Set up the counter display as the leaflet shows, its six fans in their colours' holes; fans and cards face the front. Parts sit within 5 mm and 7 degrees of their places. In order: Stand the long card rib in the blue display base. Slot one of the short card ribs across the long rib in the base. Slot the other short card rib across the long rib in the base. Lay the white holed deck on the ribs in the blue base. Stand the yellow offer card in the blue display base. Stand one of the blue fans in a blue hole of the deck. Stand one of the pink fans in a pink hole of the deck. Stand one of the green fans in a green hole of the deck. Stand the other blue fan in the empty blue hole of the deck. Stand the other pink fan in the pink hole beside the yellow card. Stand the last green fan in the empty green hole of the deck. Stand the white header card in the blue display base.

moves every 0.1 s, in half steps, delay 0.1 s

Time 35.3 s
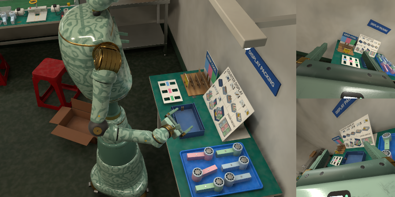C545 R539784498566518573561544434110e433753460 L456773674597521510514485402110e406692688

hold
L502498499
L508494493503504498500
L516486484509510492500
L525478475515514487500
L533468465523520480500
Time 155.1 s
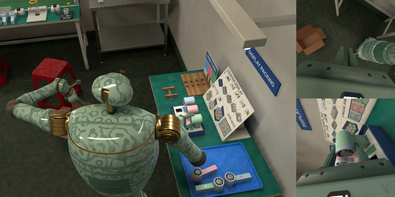C545 R562840543580518558507592462057e553809452 L386820561539591518542500409014e325755492

R500502500500500500511
hold
R500500500
hold
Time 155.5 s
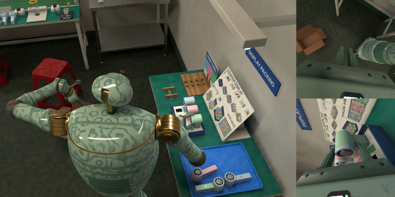C545 R562840543580518558507592462068e553809452 L386820561539591518542500409014e325755492

hold
hold
R479494484
R460486470499500503500
R449480462497498504500
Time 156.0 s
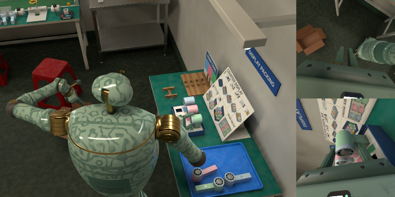C545 R560840542580518558507592462068e552809451 L386820561539591518542500409014e325755492

R449478462495496507500e494504473
R464478477490490515500
R484478493484486521500
R493478499482484524500
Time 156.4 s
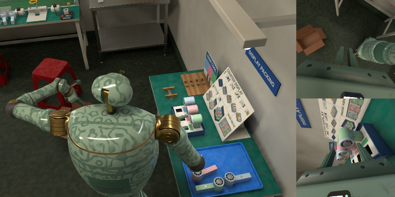C545 R550835535575526560502591458068e552810445 L386820561539591518542500409014e325755492

R493478499482484524500
R492478498482484524500
R490476499481484527500
R490476499481484527500
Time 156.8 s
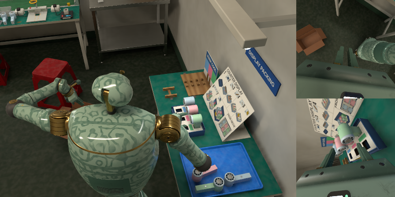C545 R548830534561548563491583445068e559805443 L386820561539591518542500409014e325755492

R491476496482484524500
R491478496482484524500
R491478496482484524500
R488476495481484527500e532472512
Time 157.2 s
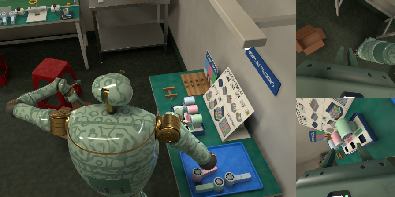C545 R546825534542568561483571432068e564801443 L386820561539591518542500409014e325755492

R488476495481484527500
R490476494482484524500
R490476494482484524500
R490476494482484524500
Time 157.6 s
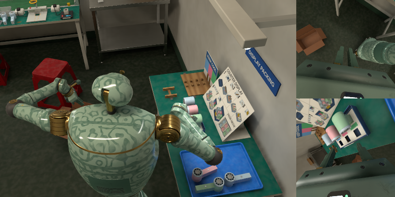C545 R543820533520582554480557420068e571795445 L386820561539591518542500409014e325755492

R490478494483486523500
R491482496487488519500
R493486495491492512500
R498492497495496507500
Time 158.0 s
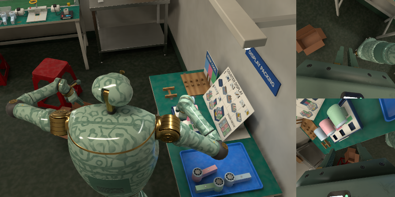C545 R541815532500590544481544412068e577788448 L386820561539591518542500409014e325755492

R499498498
hold
hold
B500501499
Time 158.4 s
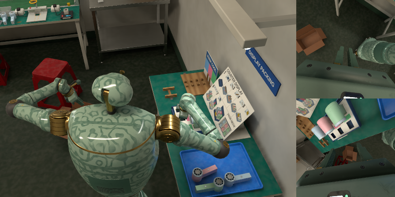C545 R541814532496590542481541411068e578786449 L386820561539591518542500409014e325755492

B502505492
B507512479
B512521465
B516530452
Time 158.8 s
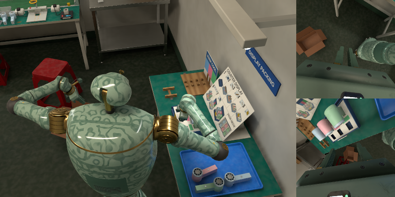C545 R542814529498590543477541412068e576787447 L389819566539591516538500407014e324755498

B519536441
B522539435
B523542431
B523542430
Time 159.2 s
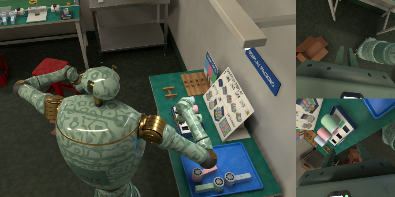C545 R541814523506590542461541418068e561787435 L397820587542591508520500402014e322755529

B523540432
B521537437
B518533446
B514526459
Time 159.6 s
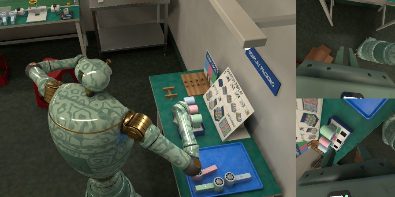C545 R540814515515590540445541427068e541787425 L412820607542591500500500400014e327755567

B509517472
B504508486
hold
hold
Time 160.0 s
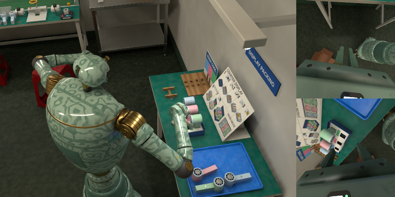C545 R539814513518590539440541431068e531787423 L418820614542591497492500400014e332755583

hold
hold
hold
hold
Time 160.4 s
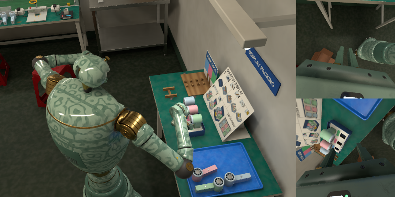C545 R539814513518590539440541431068e532787423 L418820614542591497492500400014e332755583

R508504493501508502500
R514508488504518503500
R520512482505526504500
R524514477505532504500
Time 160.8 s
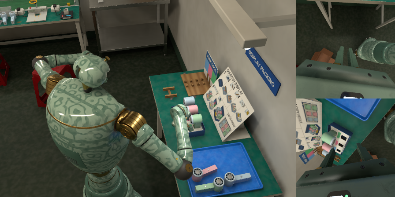C545 R541815511520590539433541438068e531787421 L418820614542591497492500400014e332755583

R527516475506534503500e479510480
R529516474507534505503e476514482
R527516475506536506500e478512485
R527516475505536504500e480510488
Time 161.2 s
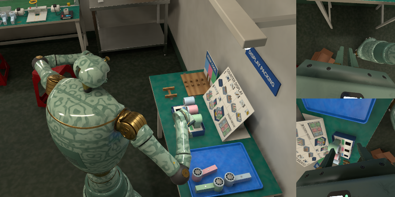C545 R548819506526589537418540460071e526789416 L418820613542591497492500400014e332755583

R529516474505534504500e480512488
R526516474506534506500
R526516474507536505500
R527516475506536503500
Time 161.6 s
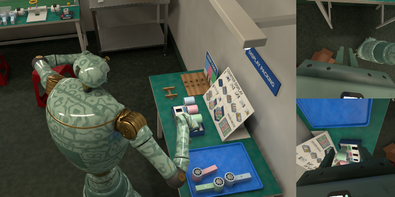C545 R554823500532589533409538485071e522791414 L418820613542591497492500400014e332754583

R527516475505534504503
R526516474506534506500
R526516474506534506500
R527516475506534506500e481518504
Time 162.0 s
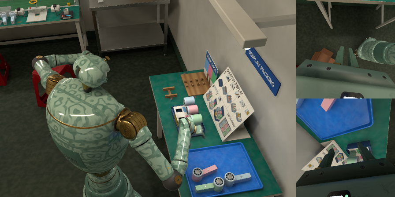C545 R560827494536589528407534512074e518794412 L418820613542591497492500400014e332754583

R529514474505536504500
R528514473505536504500
R528514473507534505503
R526514474507534505500
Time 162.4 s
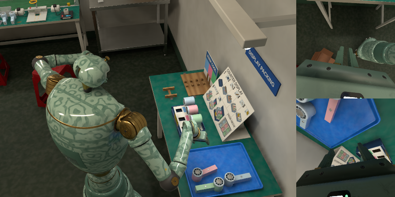C545 R566830489539589521412529538074e514797413 L418820614542591497492500400014e332754583

R527512471505536504500
R527512471505536504500
R528512473506536506500
R530510472506534506500
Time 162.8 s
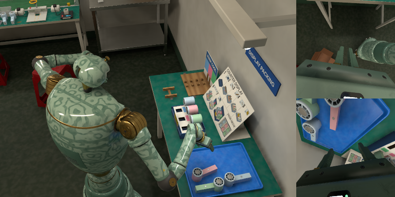C545 R572833482541590515425524562077e512799414 L418820613542591497492500400014e332754583

R528510473507534505500
R527510471506536503500
R529510470505536504500e496512518
R529510470506534506500
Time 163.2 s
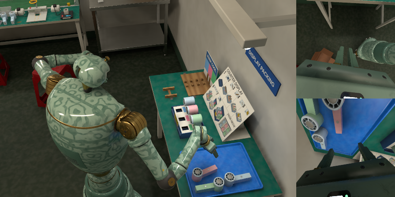C545 R579836476540591508444517581077e512801417 L418820613542591497492500400014e332754583

R529508470506534506500
R529506470505534504500
R527508471505534504500
R529506470506536503500
